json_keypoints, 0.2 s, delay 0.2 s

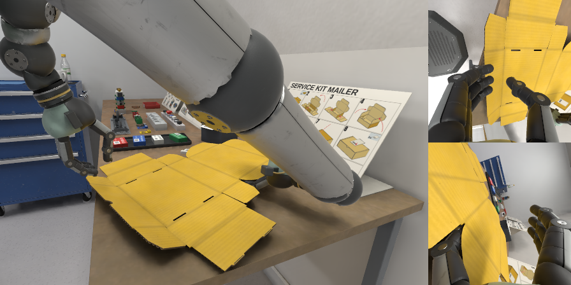R 634 -175 87, 3 100 -3, 20 2 98, 105, tips 0 -62 144, 23 61 147, 0 61 147, -23 61 147. L 348 26 103, 36 -5 -93, 92 -11 37, 22, tips 0 21 145, 23 -20 147, 0 -18 147, -23 -20 147. Base. Camera 148 -485 310, 73 62 -31, 65 -76 3
{"right": {"points": [630.0, -294.4, 90.4, 621.2, -175.9, 25.5, 646.3, -173.1, 148.2], "thumb": [0.0, -62.2, 144.3], "index": [23.0, 61.2, 146.7], "middle": [0.0, 60.7, 147.0], "ring": [-23.0, 61.2, 147.1]}, "left": {"points": [304.2, 31.0, 214.5, 367.0, 23.1, 110.5, 328.4, 27.9, 95.2], "thumb": [0.0, 21.2, 144.9], "index": [23.0, -19.6, 146.7], "middle": [0.0, -18.3, 146.9], "ring": [-23.0, -19.5, 146.6]}, "base": [0.0, 0.0, 0.000]}

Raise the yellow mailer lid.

{"right": {"points": [630.1, -294.9, 90.3, 621.2, -176.4, 25.3, 646.4, -173.6, 148.1], "thumb": [0.0, -62.2, 145.2], "index": [23.0, 61.5, 146.7], "middle": [0.0, 60.4, 146.9], "ring": [-23.0, 61.4, 147.1]}, "left": {"points": [347.9, -35.8, 201.0, 415.4, -50.3, 102.0, 392.6, -45.6, 89.3], "thumb": [0.0, 13.7, 144.9], "index": [23.0, -11.9, 146.7], "middle": [0.0, -9.3, 146.9], "ring": [-23.0, -11.9, 146.7]}, "base": [-0.1, -0.1, 0.000]}
